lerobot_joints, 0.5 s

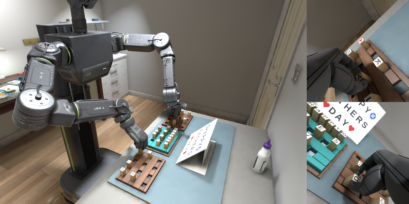R joints 70 48 -103 119 24 -69 91, 469 -146 60, 0 0 -100, 100 -2 0, 4, tips 13 28 104, 13 51 104, 6 38 53, -8 36 47, -19 35 43. L joints 97 11 -141 83 90 -76 159, 516 187 51, 0 0 -100, -1 -100 0, 6, tips 13 -25 104, 13 -52 105, 5 -37 62, -8 -33 55, -18 -33 50. Torso joints 684. Base. Camera 791 -657 588, -41 79 -45, 89 46 1
{"right_j1.pos": 69.6, "right_j2.pos": 47.6, "right_j3.pos": -103.4, "right_j4.pos": 118.5, "right_j5.pos": 24.1, "right_j6.pos": -68.8, "right_j7.pos": 91.1, "right_grip.pos": 5, "right_thumb_x.pos": 12.8, "right_thumb_y.pos": 27.9, "right_thumb_z.pos": 103.9, "right_index_x.pos": 13.3, "right_index_y.pos": 50.9, "right_index_z.pos": 104.4, "right_middle_x.pos": 5.7, "right_middle_y.pos": 37.9, "right_middle_z.pos": 53.0, "right_ring_x.pos": -8.3, "right_ring_y.pos": 36.1, "right_ring_z.pos": 46.9, "right_little_x.pos": -18.6, "right_little_y.pos": 35.3, "right_little_z.pos": 43.0, "left_j1.pos": 97.1, "left_j2.pos": 11.3, "left_j3.pos": -141.3, "left_j4.pos": 83.0, "left_j5.pos": 90.1, "left_j6.pos": -76.2, "left_j7.pos": 159.4, "left_grip.pos": 8, "left_thumb_x.pos": 12.7, "left_thumb_y.pos": -25.3, "left_thumb_z.pos": 104.1, "left_index_x.pos": 13.2, "left_index_y.pos": -51.8, "left_index_z.pos": 105.3, "left_middle_x.pos": 5.1, "left_middle_y.pos": -36.7, "left_middle_z.pos": 62.2, "left_ring_x.pos": -8.0, "left_ring_y.pos": -33.3, "left_ring_z.pos": 55.3, "left_little_x.pos": -17.8, "left_little_y.pos": -32.7, "left_little_z.pos": 50.0, "t1.pos": 684.2, "forward.pos": 0.0, "left.pos": 0.0, "turn_left.pos": 0.0}

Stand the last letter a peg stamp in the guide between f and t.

{"right_j1.pos": 68.5, "right_j2.pos": 47.3, "right_j3.pos": -103.7, "right_j4.pos": 117.6, "right_j5.pos": 22.7, "right_j6.pos": -68.0, "right_j7.pos": 91.5, "right_grip.pos": 0, "right_thumb_x.pos": 13.6, "right_thumb_y.pos": 37.1, "right_thumb_z.pos": 101.1, "right_index_x.pos": 15.0, "right_index_y.pos": 42.5, "right_index_z.pos": 101.6, "right_middle_x.pos": 5.7, "right_middle_y.pos": 37.9, "right_middle_z.pos": 53.0, "right_ring_x.pos": -8.3, "right_ring_y.pos": 35.8, "right_ring_z.pos": 47.1, "right_little_x.pos": -18.3, "right_little_y.pos": 35.3, "right_little_z.pos": 43.0, "left_j1.pos": 97.0, "left_j2.pos": 11.5, "left_j3.pos": -141.1, "left_j4.pos": 83.0, "left_j5.pos": 89.9, "left_j6.pos": -76.3, "left_j7.pos": 159.3, "left_grip.pos": 0, "left_thumb_x.pos": 13.9, "left_thumb_y.pos": -37.7, "left_thumb_z.pos": 101.0, "left_index_x.pos": 15.6, "left_index_y.pos": -39.2, "left_index_z.pos": 101.0, "left_middle_x.pos": 5.2, "left_middle_y.pos": -36.8, "left_middle_z.pos": 56.8, "left_ring_x.pos": -7.9, "left_ring_y.pos": -33.5, "left_ring_z.pos": 51.0, "left_little_x.pos": -16.7, "left_little_y.pos": -32.7, "left_little_z.pos": 46.3, "t1.pos": 683.6, "forward.pos": -0.2, "left.pos": 0.0, "turn_left.pos": 0.0}
